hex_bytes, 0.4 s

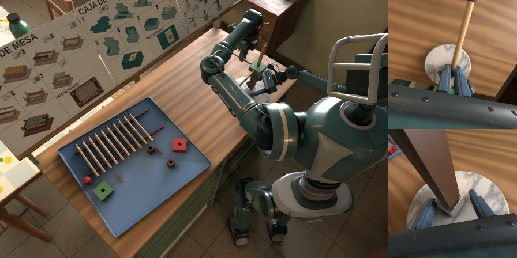R 328 1057 920, -85 52 -6, -7 0 100, 67. L 265 902 972, -1 100 1, 65 0 76, 9. Base. Camera 1916, 4 84 54, 100 -4 0

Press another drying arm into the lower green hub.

80080080080080080065379B7FA80F80D7F681EFFF805803802
